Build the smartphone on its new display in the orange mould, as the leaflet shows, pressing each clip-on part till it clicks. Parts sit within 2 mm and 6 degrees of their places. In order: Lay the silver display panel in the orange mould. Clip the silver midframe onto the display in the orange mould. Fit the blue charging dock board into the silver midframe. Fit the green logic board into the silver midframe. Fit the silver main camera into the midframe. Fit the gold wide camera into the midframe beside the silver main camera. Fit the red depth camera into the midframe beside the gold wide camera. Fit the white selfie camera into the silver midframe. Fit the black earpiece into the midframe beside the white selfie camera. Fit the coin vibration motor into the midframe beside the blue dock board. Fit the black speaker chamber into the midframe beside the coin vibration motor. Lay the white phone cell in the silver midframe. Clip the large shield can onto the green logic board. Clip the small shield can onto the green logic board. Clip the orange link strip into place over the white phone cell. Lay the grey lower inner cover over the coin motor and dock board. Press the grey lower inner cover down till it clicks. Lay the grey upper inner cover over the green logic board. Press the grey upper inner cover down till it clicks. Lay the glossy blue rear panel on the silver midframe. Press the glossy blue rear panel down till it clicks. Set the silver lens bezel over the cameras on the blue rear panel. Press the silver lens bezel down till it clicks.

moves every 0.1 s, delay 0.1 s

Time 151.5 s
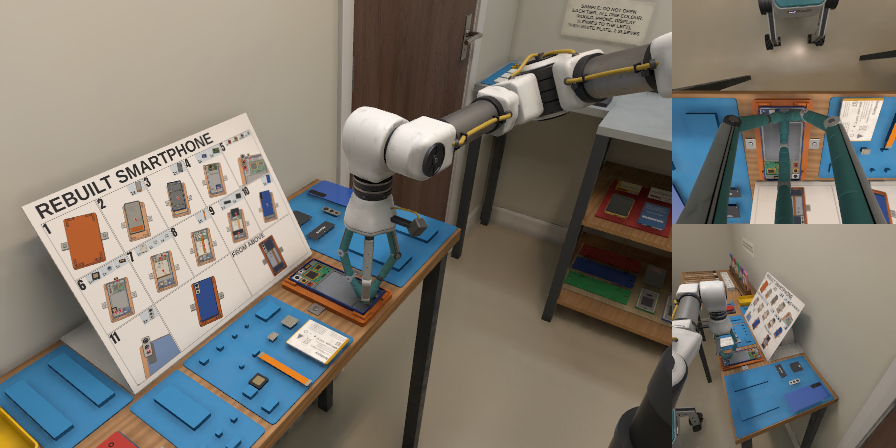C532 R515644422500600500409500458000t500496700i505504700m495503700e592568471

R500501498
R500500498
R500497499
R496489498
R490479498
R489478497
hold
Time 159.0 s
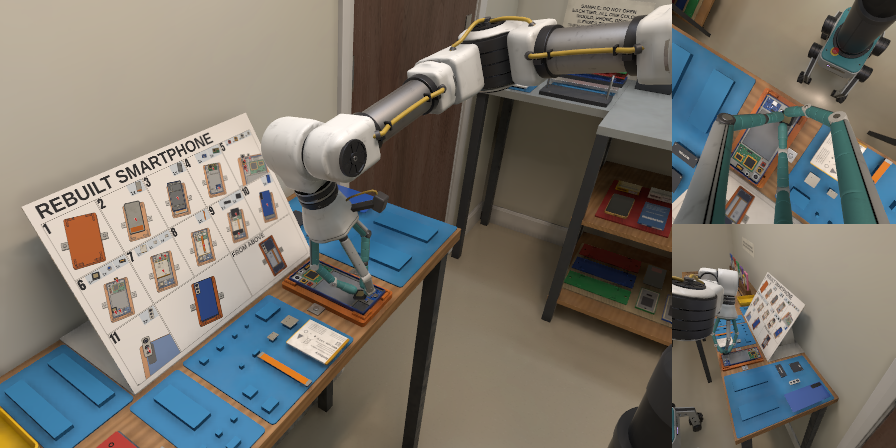C532 R512638420533594513447529420010t500493696i512500698m486506699e563552460

R502508495508515507500
R501507496505511505500
R500505497
R500504499
R500504499
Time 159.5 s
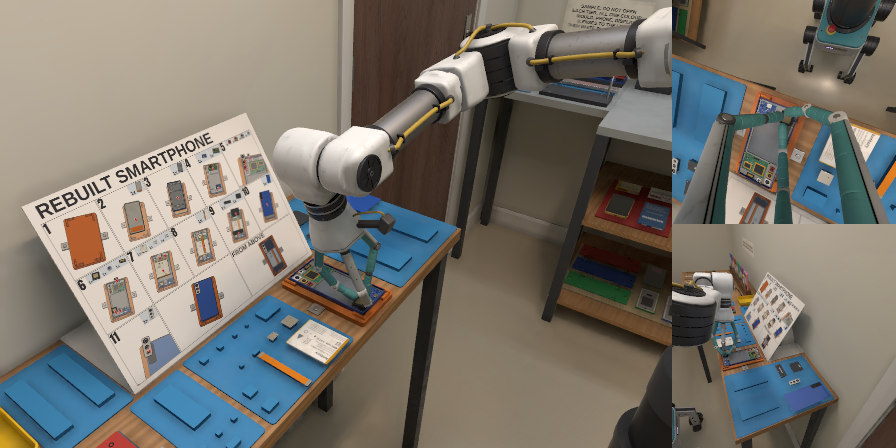C532 R513642419528595515431531435010t500493696i512500698m486506699e565555461

R500502498
R499500497
R498499498
R498499499
R499499500498500501500
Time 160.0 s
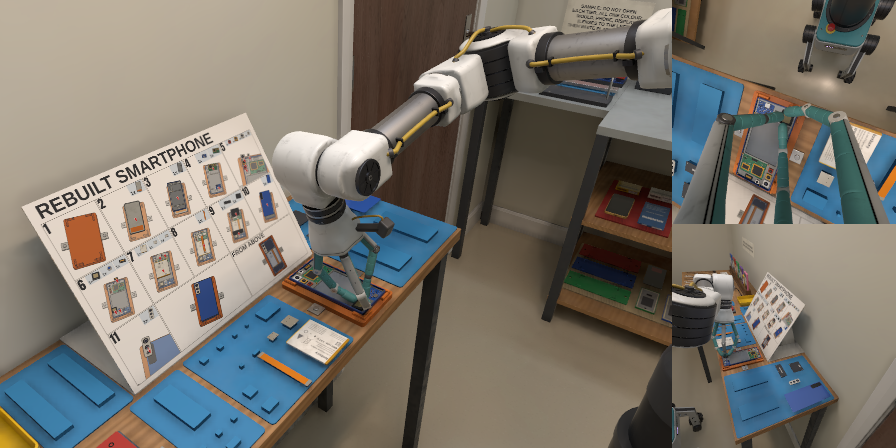C532 R512643418528595515431531435010t500493696i512500698m486506699e564555460

R500499501497500503500
R501499501495501504500
R502499501495501504500
hold
hold
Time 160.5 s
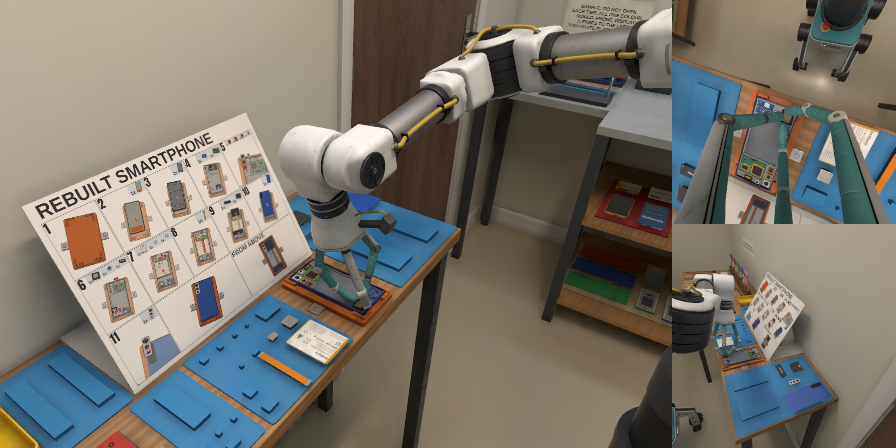C532 R512643419525596510429525434010t500493696i513500698m487505699e568556463

hold
Ri490500497
Rt500497501i494502498m506499498
Rt500490502i501507500m499503499
Rt500486503i506510501m495505501
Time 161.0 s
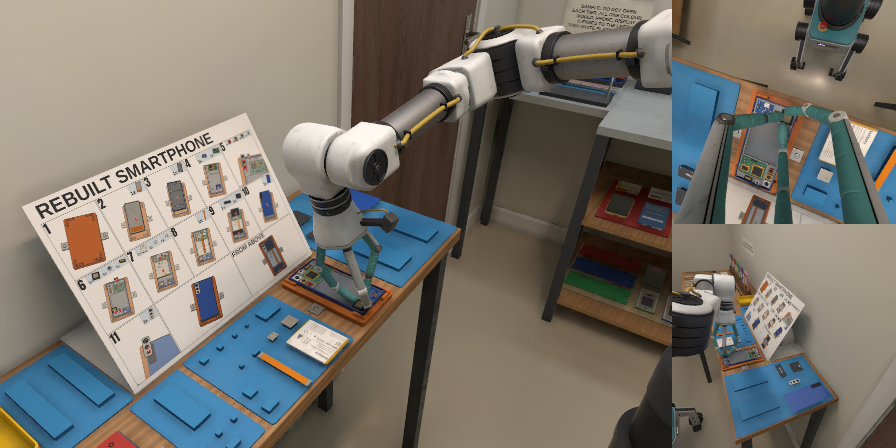C532 R512643419524597509429524434011t500491697i513500698m487506699e569556463

Rt500489502i506510501m493505501
Ri505506501m495503501
hold
Ri503503501
R500498499500500501500i503503501
R498489498499498502500
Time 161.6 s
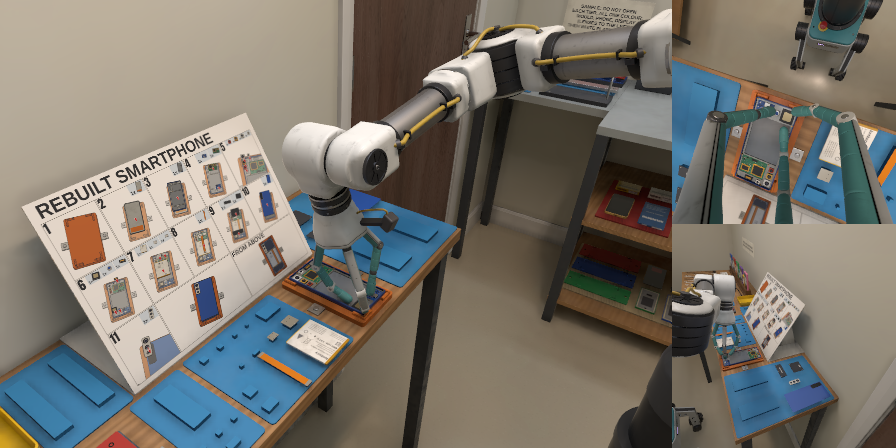C532 R512643419524597509429524434030t500478699i518510699m481511699e569556463

R496480498498496504500i503503501
R491474498496493508500i500500501e509485511
R489476498495491510500i499499500
R491483498496493508500
R495492498498496504500
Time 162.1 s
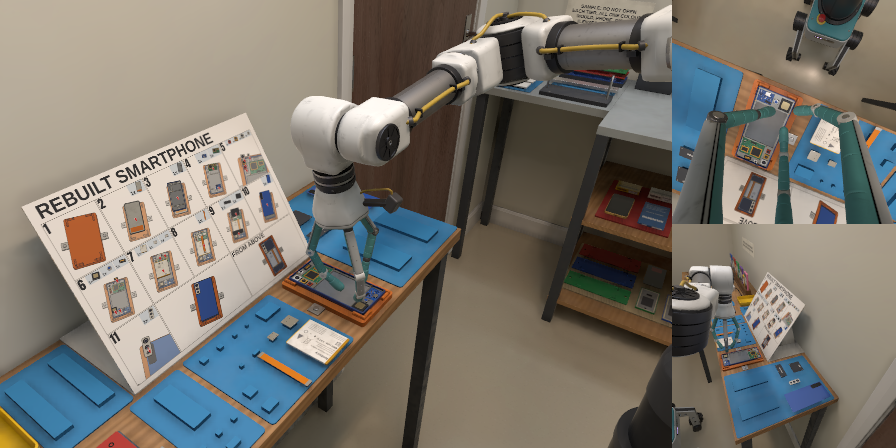C532 R509636418515599506432515428032t500478699i520512700m481511699e572551467

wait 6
R501499499
hold
hold
R498500493500498501500t500494500i504502500m495503500
R494501487499497503500t500489500i509505500m490506500
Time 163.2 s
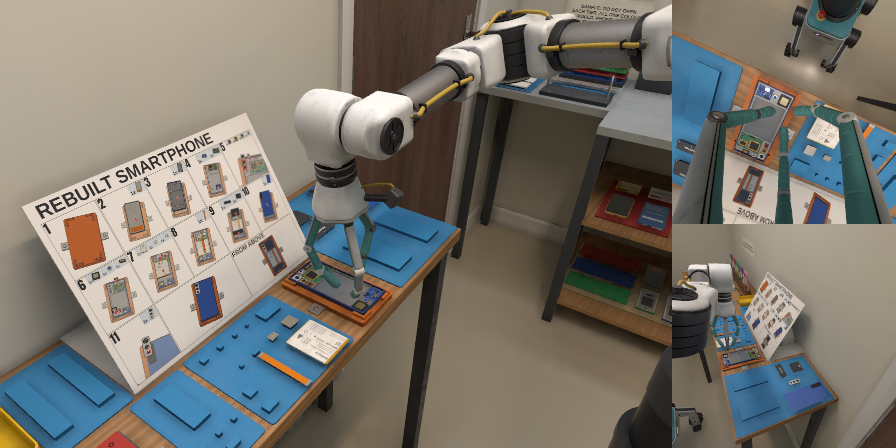C532 R507634418511599505435511425031t500478699i519512700m481511699e573551468

R492502483499496504500t500485500i513507500m487508500
R491502483498496504500t500484500i515508500m485509500
R491503483498496504500t500483500i515509500m485509500
R491504483498496504500t500485500i514508500m487508500
R491504483499496504500
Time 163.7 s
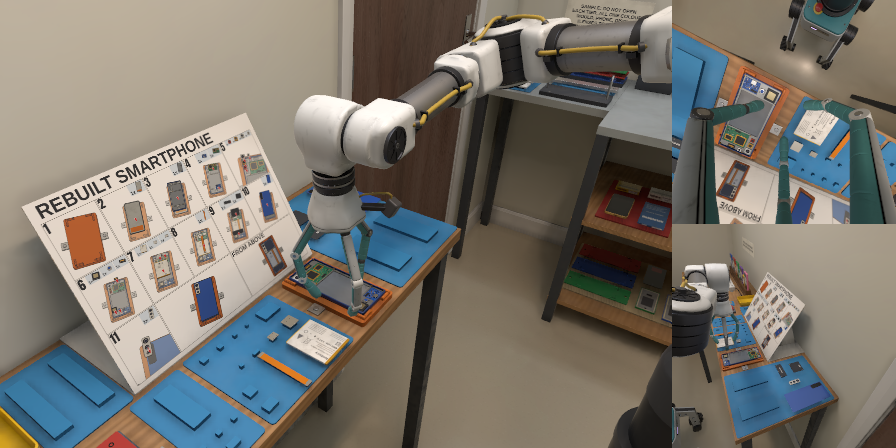C532 R504636412506600503438506421075t500456700i537522700m462522700e571553466

R492505484498496503500m496502500
R492505484498496503500
R492505485498497503500
R495503489499498503500
R498501494
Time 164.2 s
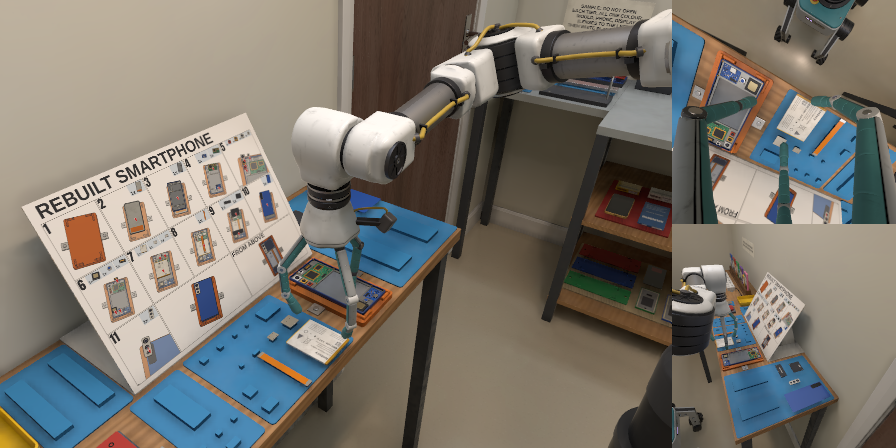C532 R499638405501600500443501418094t500447700i546527700m454526700e568555463

hold
hold
hold
R500508499
R500516499
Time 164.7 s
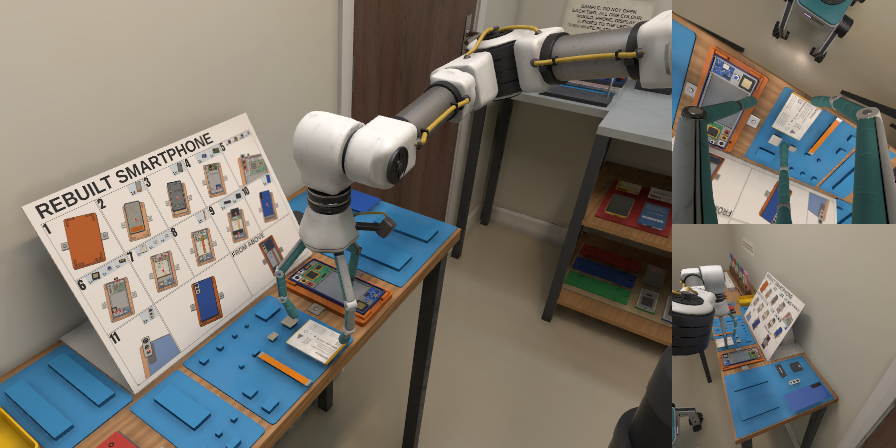C532 R499639404500600500444500417094t500447700i546527700m454526700e568556463

R501519499
R500513499
R500506499
hold
R501500498
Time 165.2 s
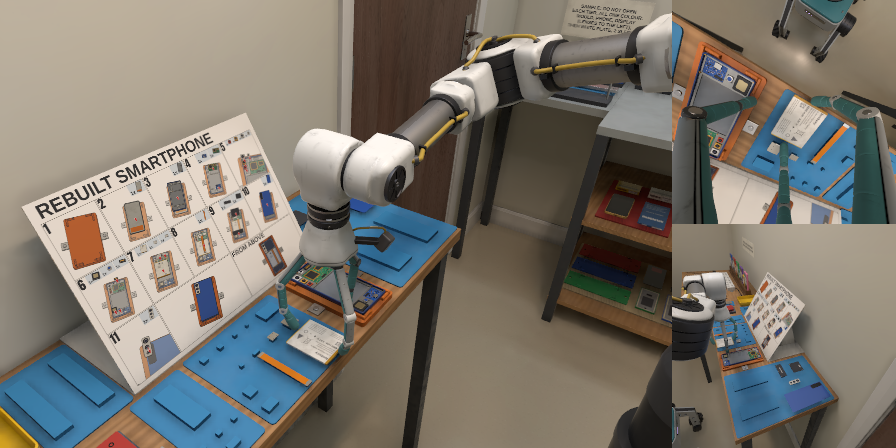C532 R498645404500600500444500417094t500447700i546527700m454526700e569559462

hold
hold
R500499499t500503500i498499500m502499500
Rt500508500i493496500m507496500
Rt500502500i498499500m502499500
Rt500506499i491495499m509495499
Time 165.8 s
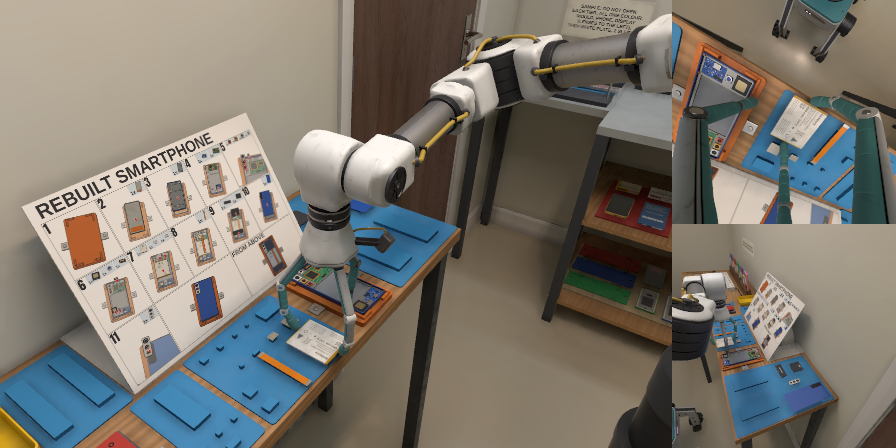C532 R499645404500600500444500417088t500450700i544525700m456525700e569559462

Rt500505499i491495499m509495499
Rt500508499i489494499m511494499
Rt500506500i489495499m512495499
Rt500505500i487495499m513495499
Rt500504499i486495498m515494498
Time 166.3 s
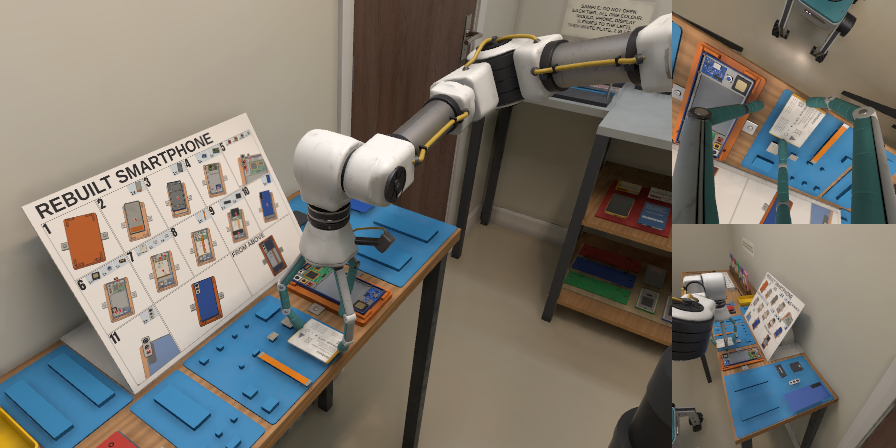C532 R498645404500600500444500417075t500460699i541521699m459521699e569559462

Rt500496501i495501500m504501500
Ri494502500m505502500
Ri493502500m506503500
Rm507502500
R500498499i492501500m508501500
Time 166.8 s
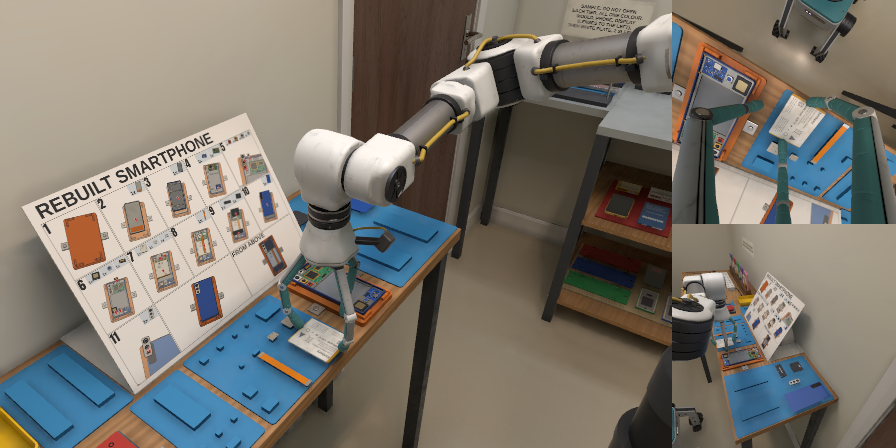C532 R499645404500600500444500417077t500458700i541521700m459521700e569559462

R500495499i491501500m509501500
R501486501i490500500
R502479506i489498499m510499499
R506479520500500499500m511498499
R511484534501500498500i488497499m512497499e519484518
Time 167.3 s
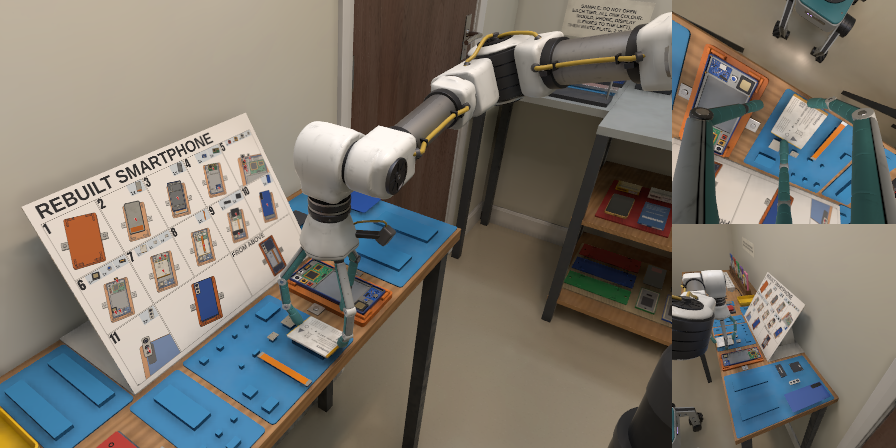C532 R499641405500600500444500417078t500458700i541523700m459524700e569557463

R514491544501501497500i487497498m513497498e525485520
R515494548501501497500m514496498e526487519
R515499547i486496498
R514501544501501498500i485496498m515496498
R511502537501501498500i484496498m516496498
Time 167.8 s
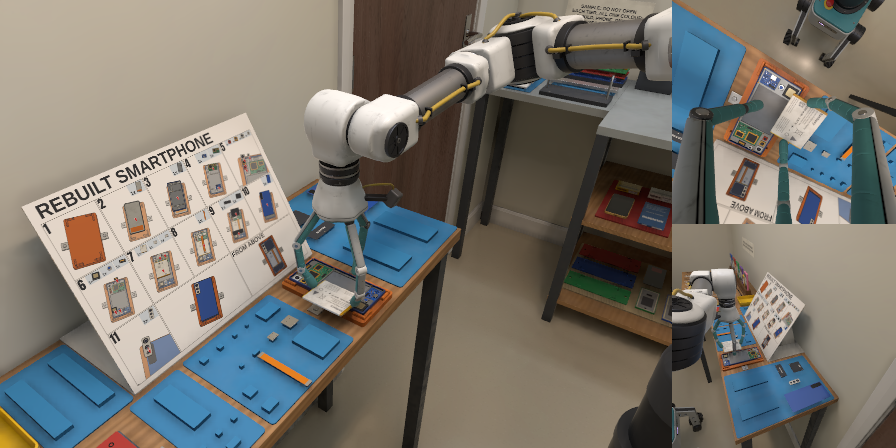C532 R504637424503600501443502418078t500458700i541523700m459523700e579552471

R509502527m517496498
R505501515i483496497m518496498
Ri482496497m519496497
Ri481496497
R500498499i480496497m520496497
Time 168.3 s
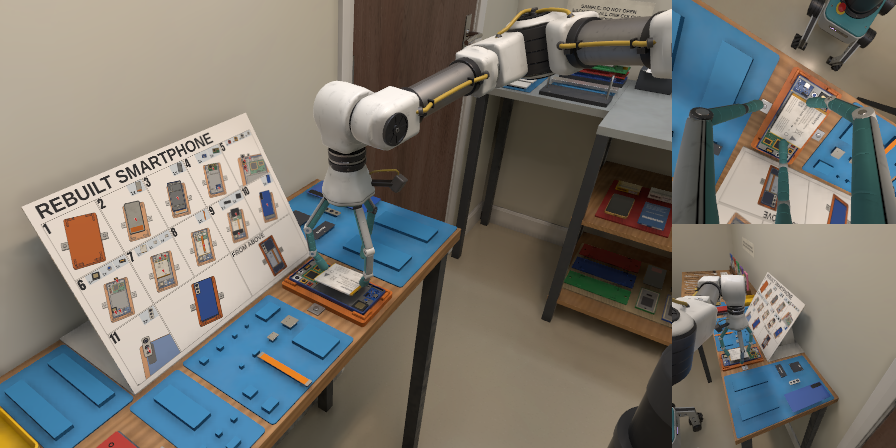C532 R508639435505600501442504418077t500458700i541521700m459522700e586551474

Ri479496497m521496497
Rm522495497
Ri478496496m522495496
Ri477496496m523495496
R500498499i476496496m524495496
Rm525496496
Ri475496496m526495496
